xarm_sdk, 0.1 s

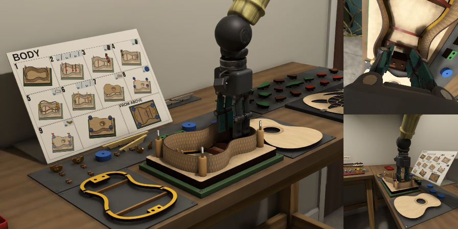R 555 -171 961, 0 0 -100, 97 -23 0, 41. Base. Camera -67 938 1437, 56 -76 -33, -81 -58 -4
arm.set_servo_cartesian([554.8, -171.0, 960.5, 180.0, -0.1, 76.7])
arm.set_gripper_position(314)
base.move(0.0, 0.0, 0.0)

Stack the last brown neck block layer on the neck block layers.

arm.set_servo_cartesian([555.0, -171.1, 958.3, 180.1, -0.2, 76.7])
arm.set_gripper_position(239)
